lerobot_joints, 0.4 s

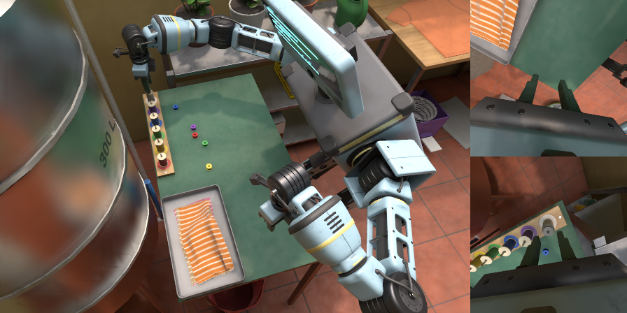R joints 129 41 -83 53 -94 101 -153, 655 -413 101, 0 -1 -100, -25 -97 1, 33. L joints 140 63 -79 129 112 -105 0, 381 272 164, 0 0 -100, -93 -36 0, 40. Torso joints 293. Base. Camera 588 579 983, -15 -54 -82, -96 27 0
{"right_j1.pos": 129.0, "right_j2.pos": 40.8, "right_j3.pos": -82.6, "right_j4.pos": 53.3, "right_j5.pos": -94.1, "right_j6.pos": 100.7, "right_j7.pos": -153.3, "right_grip.pos": 30, "left_j1.pos": 140.3, "left_j2.pos": 63.3, "left_j3.pos": -78.7, "left_j4.pos": 128.7, "left_j5.pos": 112.4, "left_j6.pos": -105.2, "left_j7.pos": 0.4, "left_grip.pos": 37, "t1.pos": 292.8, "forward.pos": 0.0, "left.pos": 0.0, "turn_left.pos": 0.0}

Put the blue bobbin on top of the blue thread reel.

{"right_j1.pos": 127.2, "right_j2.pos": 49.0, "right_j3.pos": -81.1, "right_j4.pos": 71.6, "right_j5.pos": -91.8, "right_j6.pos": 101.5, "right_j7.pos": -142.9, "right_grip.pos": 30, "left_j1.pos": 140.3, "left_j2.pos": 63.3, "left_j3.pos": -78.7, "left_j4.pos": 128.7, "left_j5.pos": 112.4, "left_j6.pos": -105.2, "left_j7.pos": 0.4, "left_grip.pos": 37, "t1.pos": 292.8, "forward.pos": -0.1, "left.pos": 0.2, "turn_left.pos": 0.0}
